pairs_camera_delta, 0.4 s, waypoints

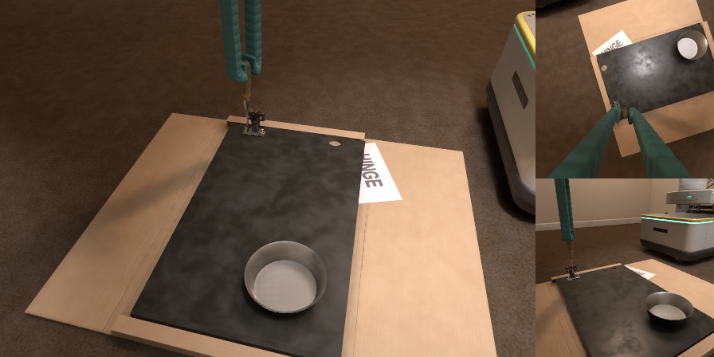R -54 -259 906, 1 71 70, -62 55 -55, 22. Camera 681, -2 -72 -69

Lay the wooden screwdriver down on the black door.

position x=+14 y=+16 z=-14 rotation rx=+2.0 ry=+22.1 rz=+22.3 grip=-9
